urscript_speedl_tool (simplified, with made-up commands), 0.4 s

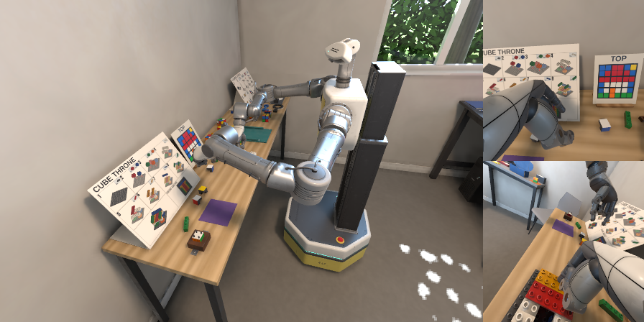R -42 637 1004, 13 99 -8, -48 -1 -88, 0, tips 23 48 87, 18 55 135, 7 47 81, -11 43 72. L -194 548 815, -1 87 50, 100 -1 4, 25, tips 14 -22 134, 16 -79 136, 7 -47 80, -11 -43 71. Base. Camera 711, -4 56 82, 100 7 0

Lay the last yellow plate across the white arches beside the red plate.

right: speedl(in_tool([0.002, 0.001, -0.011, 0.00, 0.00, 0.00]), a=5)
right: rq_move(254)
right: set_thumb([0.000, 0.000, 0.000])
right: set_index([0.002, -0.009, -0.003])
right: set_middle([0.000, 0.000, 0.000])
right: set_ring([0.000, 0.000, 0.000])
left: speedl(in_tool([0.000, 0.001, -0.001, 0.00, 0.00, 0.00]), a=5)
left: rq_move(193)
left: set_thumb([0.000, 0.000, 0.000])
left: set_index([0.000, 0.000, 0.000])
left: set_middle([0.000, 0.000, 0.000])
left: set_ring([0.000, 0.000, 0.000])
set_base([0.000, 0.000, 0.000])
